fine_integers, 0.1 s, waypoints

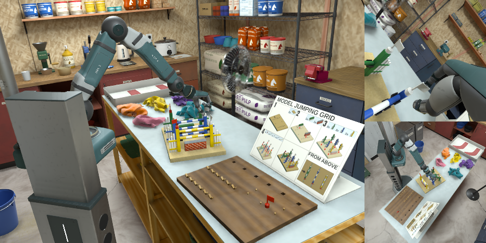R 499 -407 174, 13 -25 -96, 78 -57 25, 13, tips 15 27 125, 15 66 125, 7 44 74. Base. Camera -860 -724 684, 88 29 -37, 28 -96 -7
49919,-40715,17403,25572,12702,2,1270,1475,2742,12457,1525,6632,12523,655,4392,7380,0,0,0

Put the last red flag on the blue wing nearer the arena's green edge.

48868,-39983,17403,25544,12783,46,1231,1489,2723,12460,1514,6646,12521,636,4397,7330,-1,0,2
